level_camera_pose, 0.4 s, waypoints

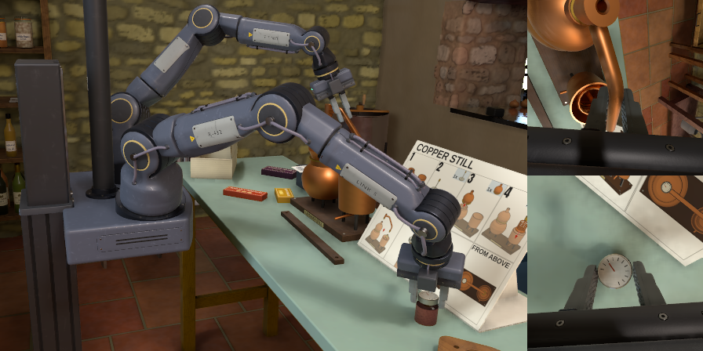R 331 495 924, 18 90 40, 92 0 -40, 41. L 234 238 1489, 42 90 6, 90 -43 9, 15. Base. Camera 546, 1 27 96, 100 -3 0
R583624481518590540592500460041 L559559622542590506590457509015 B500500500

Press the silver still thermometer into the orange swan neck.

R583622481517590540591500460001 L559559622543590505590457509040
